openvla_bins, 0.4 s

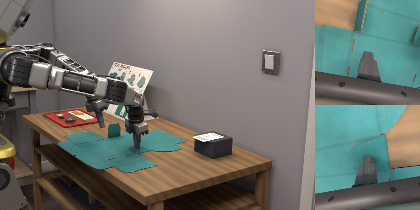R -87 173 1881, 1 91 42, 58 34 -74, 0. L -247 89 1963, 23 94 26, 58 9 -81, 0. Base. Camera 1423, 1 -97 -23

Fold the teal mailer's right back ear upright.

128 127 128 128 128 128 0 67 155 91 146 129 120 0 128 128 128
